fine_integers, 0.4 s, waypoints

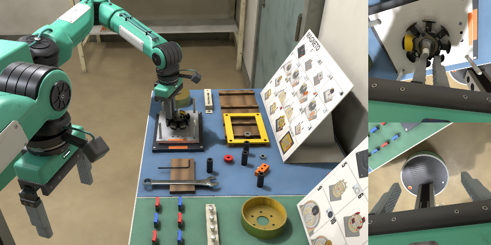R 403 -130 285, 0 0 -100, 0 -100 0, 110. L 349 483 64, 0 0 -100, -11 -99 0, 12. Base. Camera 730 -471 731, -27 78 -57, 95 31 -2
40335,-12970,28475,31403,2,-39,11000,34922,48286,6449,-31358,1786,-48,1206,0,0,0

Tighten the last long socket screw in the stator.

40331,-12956,28447,31413,-1,-42,11000,35112,47881,6394,-28604,-12898,-15,1206,9,1,0
